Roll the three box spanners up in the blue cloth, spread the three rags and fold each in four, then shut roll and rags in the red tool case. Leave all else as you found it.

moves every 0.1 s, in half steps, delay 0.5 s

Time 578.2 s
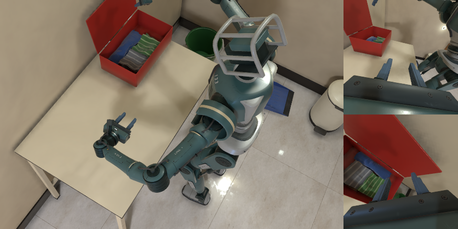C562 R478855605456581538473447581055e576819584 L481883451547528584587500451045e511836365

R484490521519470500500
R485492519519472500500
R486492517519474500500
R492494512512484500500
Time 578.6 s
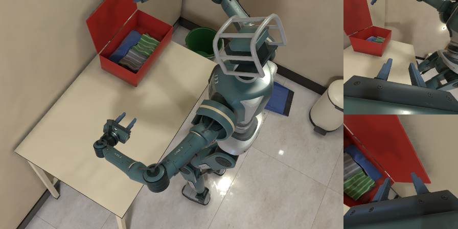C562 R475853610447575539457436564055e578820585 L481883451547528584587500451045e511836365

hold
hold
R498500499
hold
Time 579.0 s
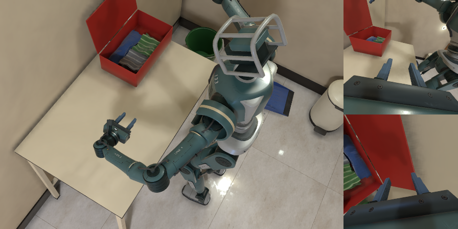C562 R471851615438569538445428542055e579821586 L481883451547528584587500451045e511836365

R497500501500498500495
R490500505
R479502510500500500493
R475506512
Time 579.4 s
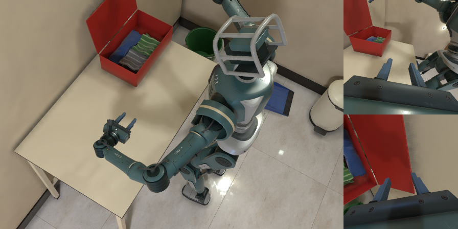C562 R470850617436567537442426534055e579821587 L481883451547528584587500451045e511836365

R476508511
R482508510502498501500
R486508507
R486510507500500500500
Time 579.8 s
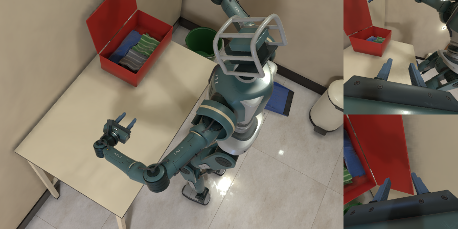C562 R469851617435567536442426533055e578822586 L481883451547528584587500451045e511836365

R486512507
R486514507
R488512507
R493506503
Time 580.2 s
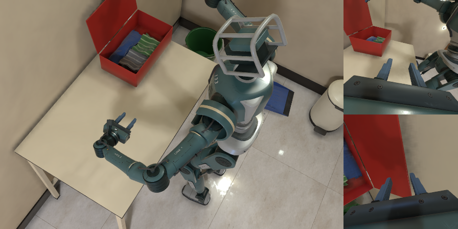C562 R464852620435567536442426533048e572823582 L481883451547528584587500451045e511836365

hold
hold
hold
R501502503
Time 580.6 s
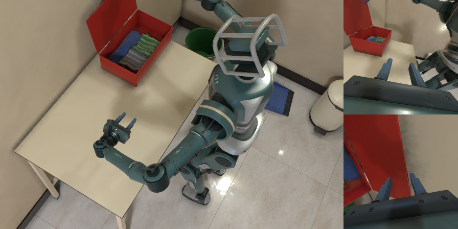C562 R461855621435567536441426533048e568825579 L481883451547528584587500451045e511836365

R498504503
R495506504500500500497
R496508502
R496508502500502500497
R495506504
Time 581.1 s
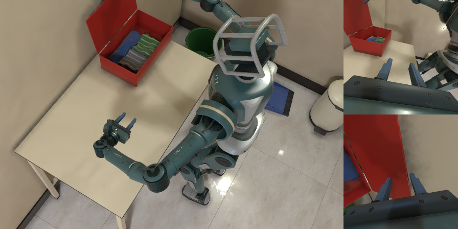C562 R461856622435567536442426533048e567826578 L481883451547528584587500451045e511836365

R498508503
R499506502
hold
hold
